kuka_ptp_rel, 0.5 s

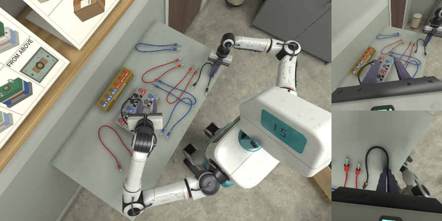R joints 85 61 -89 100 -73 84 98, 421 -258 15, -16 30 -94, -87 -48 0, 5. L joints 93 64 -49 116 -80 85 16, 469 205 316, 54 -45 -70, -64 -77 0, 50. Torso joints 324. Base. Camera 255 284 1085, 17 -15 -97, -66 -75 0

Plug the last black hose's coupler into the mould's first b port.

R: PTP_REL {A1 1.88, A2 -0.49, A3 0.69, A4 0.62, A5 0.04, A6 2.52, A7 0.12}
R: GRIP(0.0)
L: PTP_REL {A1 -0.02, A2 0.07, A3 0.03, A4 0.04, A5 0.04, A6 -0.03, A7 -0.02}
